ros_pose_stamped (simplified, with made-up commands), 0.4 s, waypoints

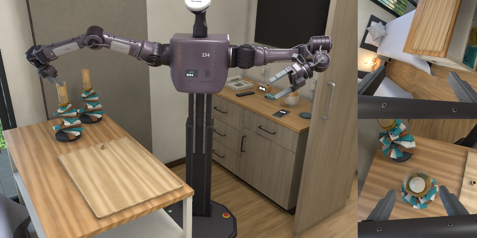R 40 -788 346, -43 26 -87, 51 86 0, 76. L 387 332 473, 20 -84 -50, -55 33 -77, 110. Base. Camera 1786 101 951, -91 -11 -41, -12 99 0
right_pose: {position: {x: 0.0403, y: -0.7875, z: 0.3459}, orientation: {x: -0.253, y: -0.932, z: -0.070, w: 0.248}}
right_gripper: {position: 0.0758}
left_pose: {position: {x: 0.3867, y: 0.3315, z: 0.4728}, orientation: {x: 0.302, y: -0.813, z: 0.495, w: 0.062}}
left_gripper: {position: 0.1100}
base: {forward: 0.0000, left: 0.0000, turn_left: 0.000}

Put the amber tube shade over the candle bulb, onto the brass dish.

right_pose: {position: {x: 0.0815, y: -0.8120, z: 0.3967}, orientation: {x: -0.253, y: -0.932, z: -0.070, w: 0.248}}
left_pose: {position: {x: 0.3871, y: 0.3316, z: 0.4726}, orientation: {x: 0.302, y: -0.812, z: 0.495, w: 0.063}}
base: {forward: 0.0001, left: 0.0000, turn_left: 0.000}
